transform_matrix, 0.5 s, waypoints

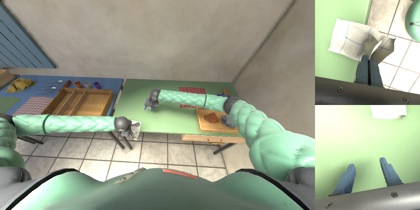R 682 83 894, 2 33 -94, 5 94 33, 50. L 479 217 892, 21 -1 -98, -98 5 -21, 2. Base. Head 0 52. Camera 139 3 1666, 61 0 -79, 0 -100 0
right matrix: -0.999 0.046 0.020 0.682 0.050 0.944 0.327 0.083 -0.004 0.327 -0.945 0.894; gripper: 0.050
left matrix: -0.051 -0.976 0.213 0.479 -0.999 0.050 -0.009 0.217 -0.002 -0.214 -0.977 0.892; gripper: 0.002
base: 0.000 0.000 0.000
head: 0.001 0.908

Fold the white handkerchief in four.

right matrix: -0.999 0.046 0.020 0.682 0.050 0.944 0.327 0.083 -0.004 0.327 -0.945 0.893
left matrix: -0.052 -0.998 -0.033 0.506 -0.999 0.052 -0.002 0.215 0.003 0.033 -0.999 0.890; gripper: 0.000
base: -0.001 0.000 0.000
head: 0.003 0.908
